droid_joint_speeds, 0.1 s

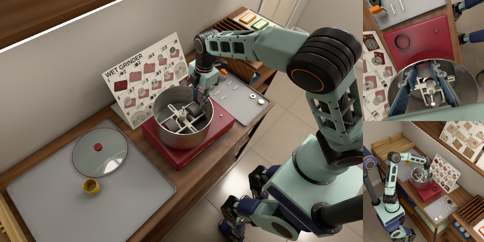R joints -48 34 -50 103 30 57 79, 499 86 212, -1 0 -100, -100 6 1, 38. Torso joints 398. Base. Camera 158 552 926, 37 -40 -84, -69 -72 4

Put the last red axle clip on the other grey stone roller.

[0.00, 0.00, 0.00, 0.00, 0.00, 0.00, 0.00, 0.81, 0.000, 0.000, 0.000, 0.00]
